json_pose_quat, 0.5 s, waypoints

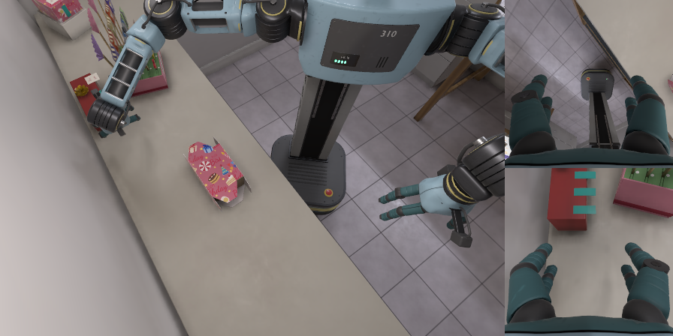R 261 -713 945, -44 -41 -80, -67 74 -1, 101, tips 19 -59 131, 19 58 131, -19 59 131, -19 -59 131. L 509 114 1120, 0 0 -100, 0 -100 0, 112, tips 19 66 131, 19 -66 131, -19 -66 131, -19 66 131. Base. Camera 718 -192 1680, -43 -8 -90, -14 99 -2
{"right": {"position": [0.261, -0.713, 0.945], "rotation": [0.293, 0.342, -0.885, 0.119], "gripper": 0.101, "thumb": [0.019, -0.059, 0.131], "index": [0.019, 0.058, 0.131], "middle": [-0.019, 0.059, 0.131], "ring": [-0.019, -0.059, 0.131]}, "left": {"position": [0.509, 0.114, 1.120], "rotation": [0.001, -1.000, 0.000, 0.001], "gripper": 0.112, "thumb": [0.019, 0.066, 0.131], "index": [0.019, -0.066, 0.131], "middle": [-0.019, -0.066, 0.131], "ring": [-0.019, 0.066, 0.131]}, "base": [0.000, 0.000, 0.000]}

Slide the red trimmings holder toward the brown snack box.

{"right": {"position": [0.247, -0.765, 0.921], "rotation": [0.315, 0.341, -0.875, 0.140], "thumb": [0.019, -0.059, 0.132], "index": [0.019, 0.059, 0.131], "middle": [-0.019, 0.059, 0.132]}}
